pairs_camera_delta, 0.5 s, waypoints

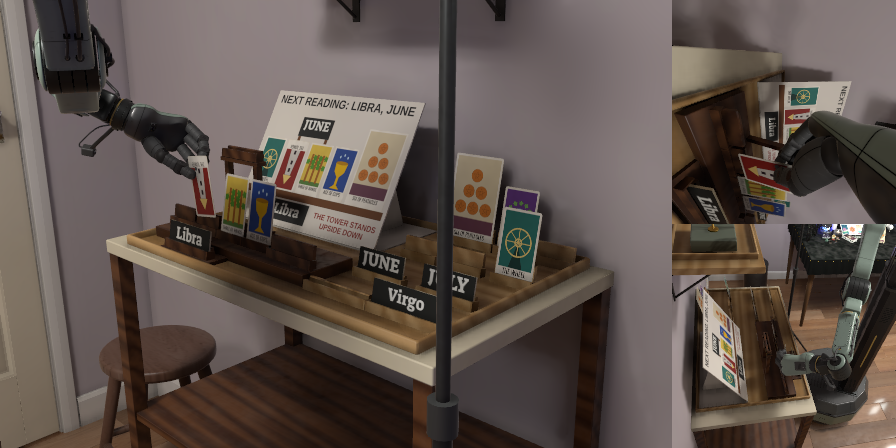R -280 -103 1497, 62 68 -38, 65 -18 74, 0, tips 20 47 148, 27 64 149, 6 62 148, -17 60 145. Base. Camera 1272, -3 -96 -27

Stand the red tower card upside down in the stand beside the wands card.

position x=+3 y=+9 z=+7 rotation rx=-0.6 ry=-1.9 rz=+0.8 grip=+1 thumb thumb_x=+1 thumb_y=+7 thumb_z=-3 index index_x=+0 index_y=-4 index_z=-2 middle middle_x=+0 middle_y=-3 middle_z=-1
